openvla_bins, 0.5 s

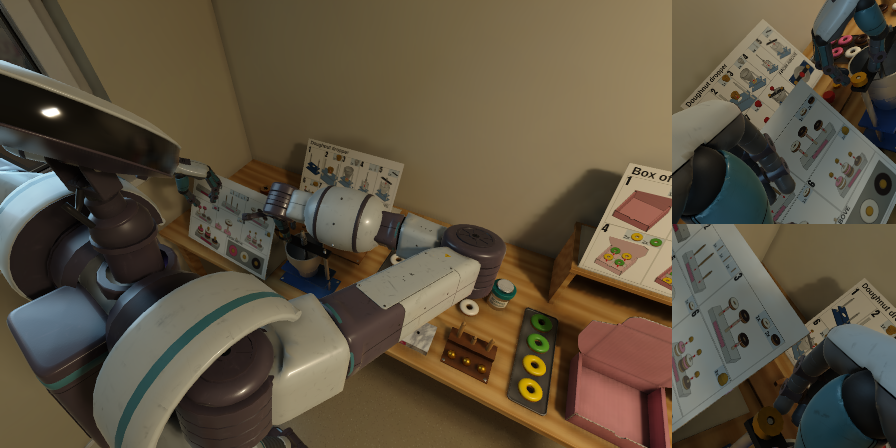R -152 23 1059, 5 70 71, -9 -71 70, 33, tips 22 32 153, 30 87 155, 6 85 154. L -424 -80 1067, 4 71 70, -90 33 -29, 28, tips 21 -34 153, 30 -82 155, 5 -82 155. Base. Camera 1775, -4 -71 -70

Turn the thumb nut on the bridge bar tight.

93 138 120 128 128 128 67 128 129 128 128 128 128 128 128 128 128 128 128 128 128 128 61 128 128 128 128 128 128 128 128 128 128 128 128
